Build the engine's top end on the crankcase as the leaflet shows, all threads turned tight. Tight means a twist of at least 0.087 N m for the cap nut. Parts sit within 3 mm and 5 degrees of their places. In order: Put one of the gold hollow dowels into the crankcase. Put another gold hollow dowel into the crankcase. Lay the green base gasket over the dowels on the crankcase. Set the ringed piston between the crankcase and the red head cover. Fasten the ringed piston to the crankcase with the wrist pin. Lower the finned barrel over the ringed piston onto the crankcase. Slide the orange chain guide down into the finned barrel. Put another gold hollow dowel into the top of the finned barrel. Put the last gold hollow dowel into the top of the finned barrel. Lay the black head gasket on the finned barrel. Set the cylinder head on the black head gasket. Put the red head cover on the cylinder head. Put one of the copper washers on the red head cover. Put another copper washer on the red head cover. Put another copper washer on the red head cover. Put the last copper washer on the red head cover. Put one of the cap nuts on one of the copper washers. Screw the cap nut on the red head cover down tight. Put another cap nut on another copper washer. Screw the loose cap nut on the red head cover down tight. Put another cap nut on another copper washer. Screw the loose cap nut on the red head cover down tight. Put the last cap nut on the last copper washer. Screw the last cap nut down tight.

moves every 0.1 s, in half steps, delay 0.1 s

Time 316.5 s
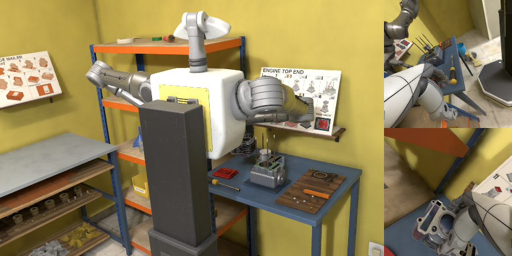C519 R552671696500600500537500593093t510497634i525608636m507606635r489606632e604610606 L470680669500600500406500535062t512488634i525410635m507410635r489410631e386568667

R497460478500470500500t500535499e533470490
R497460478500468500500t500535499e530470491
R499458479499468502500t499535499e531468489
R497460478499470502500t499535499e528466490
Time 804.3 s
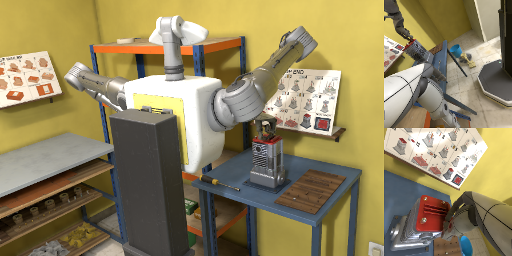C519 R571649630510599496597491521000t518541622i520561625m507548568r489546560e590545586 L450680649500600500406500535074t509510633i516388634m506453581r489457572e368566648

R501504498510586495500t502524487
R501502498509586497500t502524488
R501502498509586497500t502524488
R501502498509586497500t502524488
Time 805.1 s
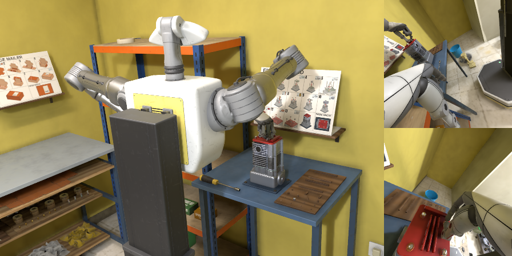C519 R570649631511599495545491411000t518542622i520561625m507548568r489546560e588561592 L450680649500600500406500535074t509510633i516388634m506453581r489457572e368566648

R503502497509566497500t502523488
R503502497508562496500t502523488
R503502497507560498500t502524488
R503502497507560498500t502524487
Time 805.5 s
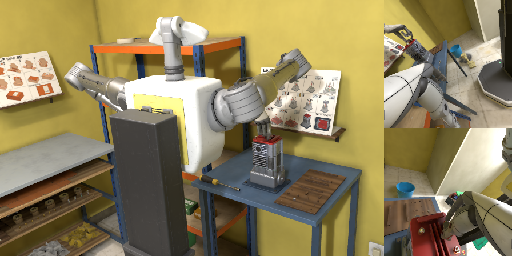C519 R570649631511599495496496400000t518542623i520561625m507548568r489546560e592565589 L450680649500600500406500535074t509510633i516388634m506453581r489457572e368566648

R503502497507562498500t502524487
R503502497509562499500t502524487
R503502497509562499500t502524487
R503502497507562498500t502524487
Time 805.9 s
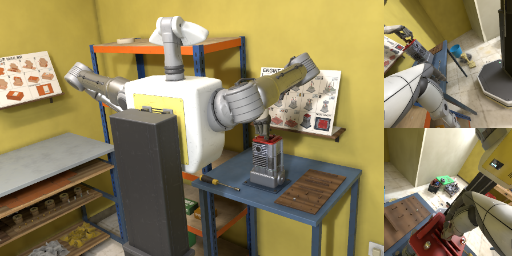C519 R570649631511599495452501412000t518541623i520561625m507548568r489546560e599567583 L450680649500600500406500535074t509510633i516388634m506453581r489457572e368566648

R503502497507562498500t502524487
R504502495507562498500t502524487
R504502495507560498500t502524488
R504502493507560498500t503524487
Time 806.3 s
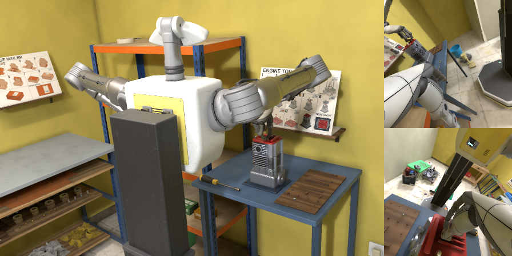C519 R570649632511599495421506438000t518541623i520560624m507548568r489546560e605568577 L450680649500600500406500535074t509510633i516388634m506453581r489457572e368566648

R504502493507562498500t503524487
R504502493507562498500t503524487
R504502493507562498500t503524487
R504502493507562498500t503524487
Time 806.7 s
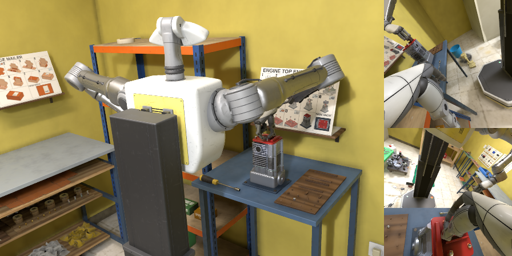C519 R571649632511599495402510486000t518541623i520560624m507548568r489546560e615566564 L450680649500600500406500535074t509510633i516388634m506453581r489457572e368566648

R502502492507556498500t503524487
R502500492504534499500t503524487
Rt503524487
Rt503524487
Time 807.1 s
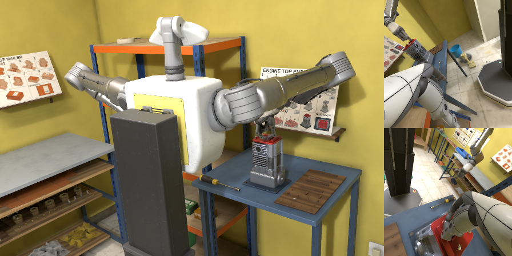C519 R571649632511599495402511518000t518541623i520560624m507548568r489546560e618564558 L450680649500600500406500535074t509510633i516388634m506453581r489457572e368566648

Rt503524487
Rt502518491i502485492
Rt500505498i500496498
R502498492t500499500i500501500
R502498494
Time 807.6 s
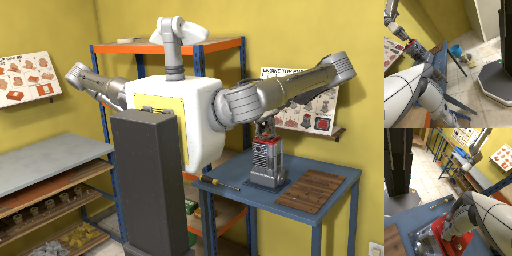C519 R571649632510599496402511518000t518541623i520560624m507548568r489546560e618564558 L450680649500600500406500535074t509510633i516388634m506453581r489457572e368566648

R501494496t500498500i501501500
R501484498i500501500
R501472503t500496500i500504500
R501470509t499495500i499505500m500499504r500498504
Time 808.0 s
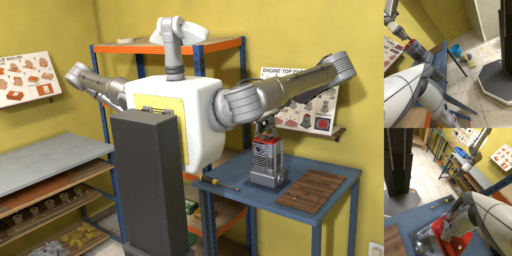C519 R571646632510599495402511518000t518540623i520562624m507548568r489546560e618562558 L451680649500600500406500535074t509510633i516388634m506453581r489457572e368566648

R503476511m500500506r500499506
R502484507t500498500i499501500m500500506r500499507
R501490503m500500507r500499506
Rm500500506r500499505
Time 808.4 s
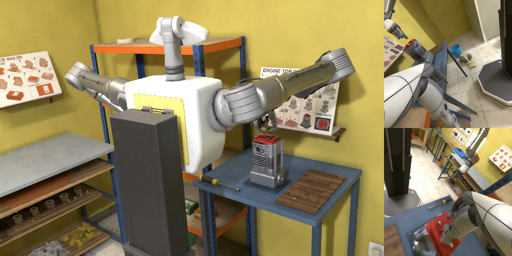C519 R572642634510599495402511518005t517535623i519566624m507548574r489545566e617561559 L450680649500600500406500535074t509510633i516388634m506453581r489457572e368566648

Rm500499505r500499504
R501498496m500500502
Rm500500501
Ri499500499
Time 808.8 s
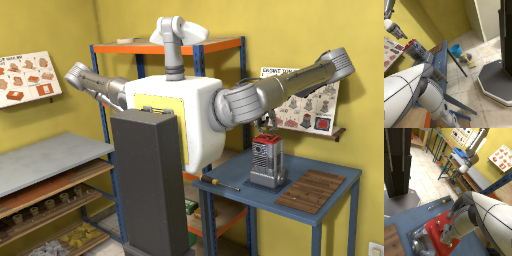C519 R572642634510599495402511518005t517535623i519566624m507547580r489544571e617560559 L450680649500600500406500535074t509510633i516388634m506453581r489457572e368566648

hold
R502498492t500499500i499501500
R512498477t500498500i500502500
R525500456501500503500
R539504433501500504500
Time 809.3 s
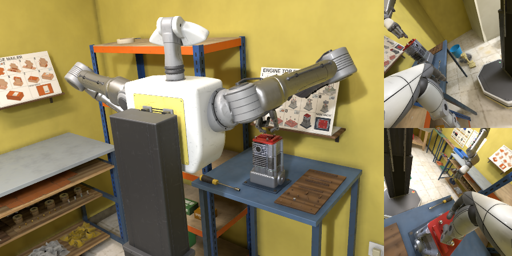C519 R574642630510599496402510518007t517534623i518567624m507547580r489544571e619560554 L450680649500600500406500535074t509510633i516388634m506453581r489457572e368566648

R545512420500500506500
R541532425500500506500
R535556438500500506500
R528578454500500506500
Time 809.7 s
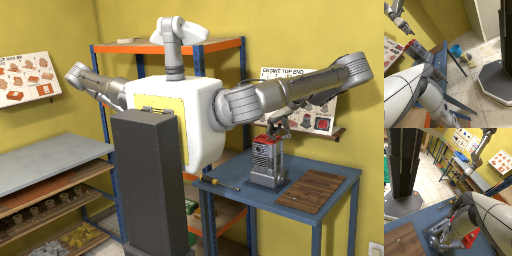C519 R583649614505600497402506518008t517534623i518568624m507547580r489544571e625565539 L451679648500600500406500535074t509510633i516388634m506453581r489457572e368566648

R523594463500500506500
R520600464501500504500
R519600462501500504500
R521600463501500504500
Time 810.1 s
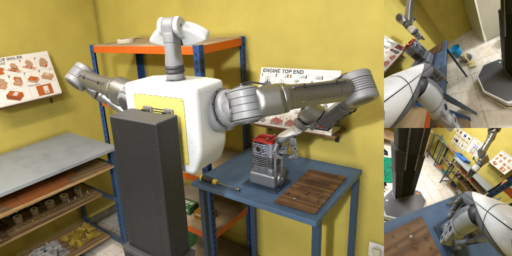C519 R588671607501600497402501518008t517534623i518568624m507547580r489544571e627579534 L451680649500600500406500535074t509510633i516388634m506453581r489457572e368566648

R520600464501500504500
R517596466503500505500
R514586469503500505500
R511560478e494538500
